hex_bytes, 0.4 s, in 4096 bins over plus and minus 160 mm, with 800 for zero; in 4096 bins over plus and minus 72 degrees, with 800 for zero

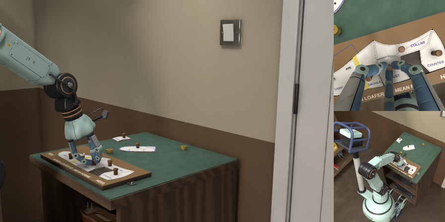R -227 380 1188, 32 93 18, -5 20 -98, 10, tips 0 -13 146, 12 6 146, -11 6 146. Base. Camera 414, 0 19 98, 100 0 0

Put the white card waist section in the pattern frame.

7FD800805804804800E13800792824871843829793847829800800800
